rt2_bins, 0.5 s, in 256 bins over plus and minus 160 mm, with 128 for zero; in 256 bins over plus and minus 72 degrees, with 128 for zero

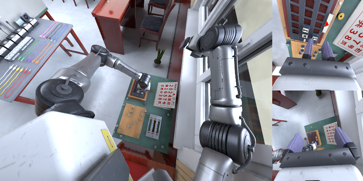R 632 206 517, 35 45 -82, 57 -80 -19, 94. L 404 265 148, 2 -2 -100, 74 -67 3, 28. Base. Head 57 68. Camera 191 48 874, 20 31 -93, 84 -54 0

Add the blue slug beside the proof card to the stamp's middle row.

0 128 128 128 128 128 128 0 154 32 101 123 122 157 179 128 128 128 128 128
